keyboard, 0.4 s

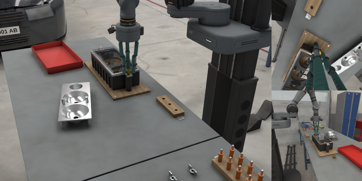R -34 551 1199, 0 100 -1, 13 -1 -99, 30. Base. Camera 667, 0 48 88, 100 0 0

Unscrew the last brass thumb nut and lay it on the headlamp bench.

> a1 r6 s1 e6
